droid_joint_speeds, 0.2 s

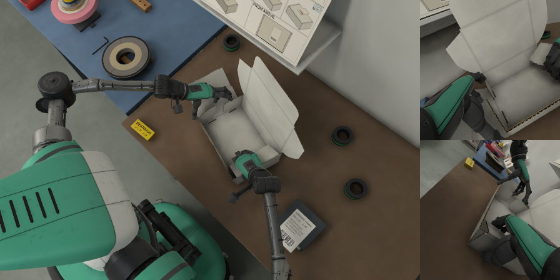R joints 60 52 -64 109 84 -54 -28, 466 -85 27, 3 5 -100, 29 96 6, 59, tips 15 19 124, 22 95 125, 4 92 126, -12 88 121, -28 104 103. L joints 79 64 -84 109 68 -33 34, 552 150 74, 6 -32 -95, -92 35 -18, 96, tips 14 28 114, 21 -122 113, 4 -122 115, -14 -67 119, -33 -69 112. Torso joints 221. Base. Camera 235 -327 1183, 19 33 -92, 71 -70 -11

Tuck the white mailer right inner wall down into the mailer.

[0.00, 0.00, 0.00, 0.00, 0.00, 0.00, 0.00, 0.53, 0.000, 0.000, 0.000, 0.000, 0.000, 0.000, 0.000, 0.000, 0.000, 0.000, 0.000, 0.000, 0.000, 0.000, 0.000, 0.09, -0.04, 0.00, -0.07, 0.41, -0.17, -0.29, 0.00, 0.000, 0.000, 0.000, 0.000, 0.000, 0.000, 0.000, 0.000, 0.000, 0.001, 0.030, -0.006, 0.016, 0.024, -0.003, 0.000, 0.000, 0.000, 0.00]
